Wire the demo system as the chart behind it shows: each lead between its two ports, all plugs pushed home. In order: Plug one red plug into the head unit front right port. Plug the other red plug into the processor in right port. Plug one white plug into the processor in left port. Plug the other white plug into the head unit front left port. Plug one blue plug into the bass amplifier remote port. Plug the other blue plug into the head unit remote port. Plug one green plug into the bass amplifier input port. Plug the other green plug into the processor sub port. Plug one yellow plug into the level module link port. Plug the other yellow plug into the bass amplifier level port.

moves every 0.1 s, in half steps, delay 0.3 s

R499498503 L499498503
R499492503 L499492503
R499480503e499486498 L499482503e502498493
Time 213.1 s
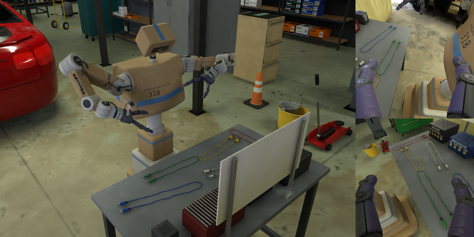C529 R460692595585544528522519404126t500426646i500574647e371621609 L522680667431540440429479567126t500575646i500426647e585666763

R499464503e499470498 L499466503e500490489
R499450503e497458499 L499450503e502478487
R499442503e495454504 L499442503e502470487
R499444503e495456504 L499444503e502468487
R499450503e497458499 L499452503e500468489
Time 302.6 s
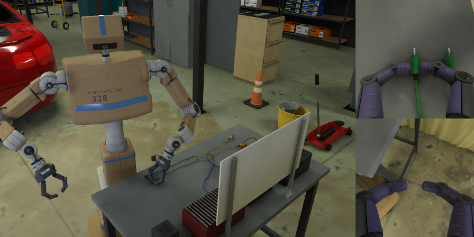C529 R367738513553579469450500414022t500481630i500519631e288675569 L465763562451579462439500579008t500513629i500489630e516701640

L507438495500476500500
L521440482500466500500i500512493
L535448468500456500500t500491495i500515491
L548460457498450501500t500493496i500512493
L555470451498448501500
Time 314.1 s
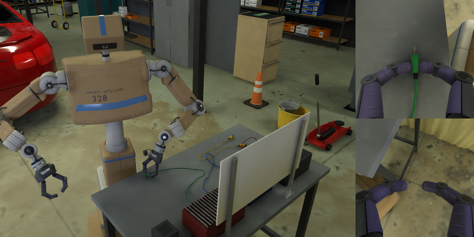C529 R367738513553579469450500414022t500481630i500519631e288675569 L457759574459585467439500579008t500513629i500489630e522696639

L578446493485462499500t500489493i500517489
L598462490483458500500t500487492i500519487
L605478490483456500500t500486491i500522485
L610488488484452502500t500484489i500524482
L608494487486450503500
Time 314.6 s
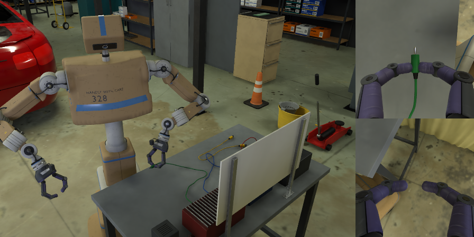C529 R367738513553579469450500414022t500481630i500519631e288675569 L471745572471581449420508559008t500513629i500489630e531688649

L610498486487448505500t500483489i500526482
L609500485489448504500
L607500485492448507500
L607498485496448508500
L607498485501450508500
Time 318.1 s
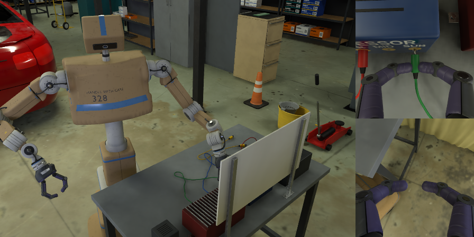C529 R367738513553579469450500414022t500481630i500519631e288675569 L562755551533586461424500435007t500513630i500489631e519697635

L509494490
L511494490
L511492488
L512492487
L514492486
hold
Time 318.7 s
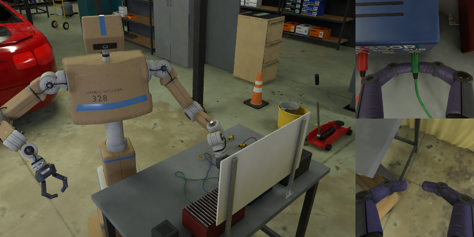C529 R367738513553579469450500414022t500481630i500519631e288675569 L563754550533586461424500435007t500513630i500489631e520696632

L503494497
L498496505
L496496506
Li500525481
Lt500485490i500523484
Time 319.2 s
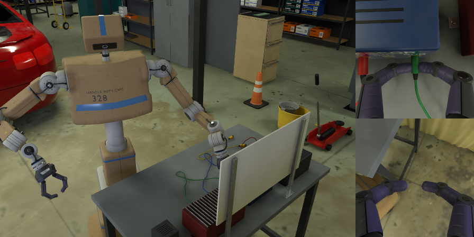C529 R367738513553579469450500414022t500481630i500519631e288675569 L564754549533586461424500435007t500513630i500489631e520696632

hold
Lt500487491i500521485
Lt500494497i500510495
L499498504t500501500i500499500
L498496505t500503500i500497500
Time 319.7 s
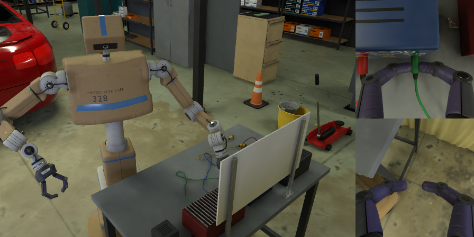C529 R368738513553579469450500414022t500481630i500519631e288675569 L564754549533586460424499435007t500513630i500489631e520696633

L498494505t500505500i500495500
L492480507t500507499i500492499
L489460510t500504500i500494500
L478452510499514498500i500497500
L470454504496532495500
L461466499495546491500
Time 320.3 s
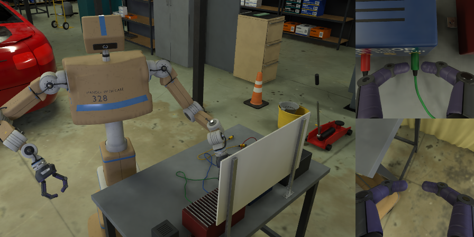C529 R367738513553579469450500414022t500481630i500519631e288675569 L563751550533586460424499435021t500520630i500482631e519697634

L459476493494552489500e514494521
L460486489496554489500e519488517
L462490488496556489500
L461492486496556489500
L461492486496556489500
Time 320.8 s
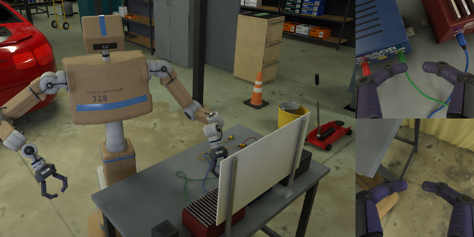C529 R367738513553579469450500414022t500481630i500519631e288675569 L553743549523582447406505467022t500520630i500481631e520697639

L463492486498556488500
L463494486500554487500
L465496485500554487500
L463496486500556487500
L461496486502556489500
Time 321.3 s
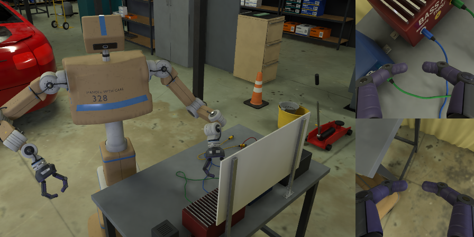C529 R368738513553579469450500414022t500481630i500519631e288675569 L543742544503579439402516515022t500520630i500481631e524694639

L460496489504554488500
L459494493507554489500
L456494496509554488500
L455494503509554490500e518458455
L452494515512552492500e521452458
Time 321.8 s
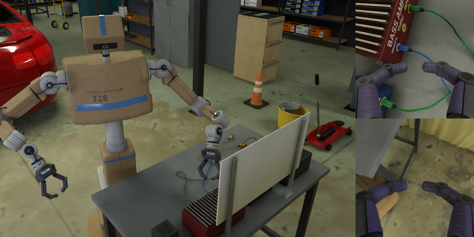C529 R368738513553579469450500414022t500481630i500519631e288675569 L532742541483582445424525560022t500520630i500481631e528688630

L457494528514552493500e520448461
L460494537515554495500e515450459
L466496546516554498500e512450457
L471496555520552502500e512444457
L476494564521552505500e511436460
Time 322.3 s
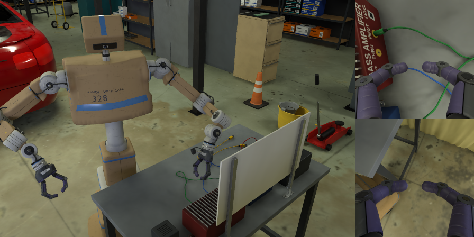C529 R367738513553579469450500414022t500481630i500519631e288675569 L521741545468588465462522590022t500520630i500481631e533677621

L481494571520550510500e509434459
L486496575519546512500e502444465
L490496574517540511500e500456470
L492496567512530511500e502470487
L492496554507518508500e508484504
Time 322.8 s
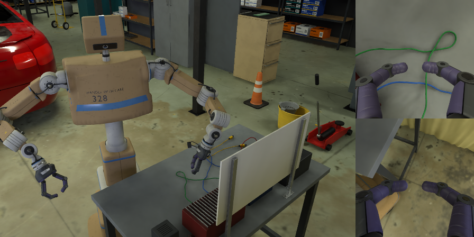C529 R367738513553579469450500414022t500481630i500519631e288675569 L515741562455589497505505600022t500520630i500481631e536663613

L492498537e510492509
L495496517503502501500e502498499
hold
L499498503
hold
